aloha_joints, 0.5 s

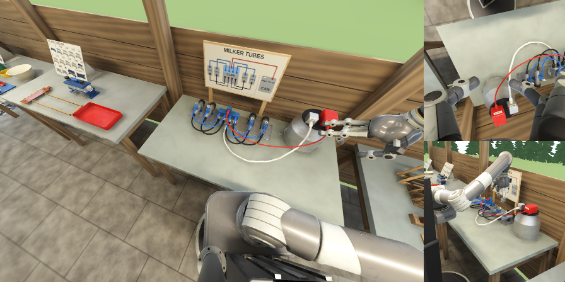R joints 112 82 122 104 -123 147 -113, 314 -374 392, 10 14 -98, 56 81 17, 60, tips 0 -43 167, 30 125 157, 0 41 169, -30 124 157. Torso joints 826. Base. Head 2 56. Camera 11 159 864, 56 2 -83, 3 -100 0
[1.959, 1.428, 2.128, 1.812, -2.155, 2.574, -1.968, 0.39, 0.000, -0.043, 0.167, 0.030, 0.125, 0.157, 0.000, 0.041, 0.169, -0.030, 0.124, 0.157, 0.826, 0.000, 0.000, 0.000, 0.035, 0.978]

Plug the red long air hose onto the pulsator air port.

done
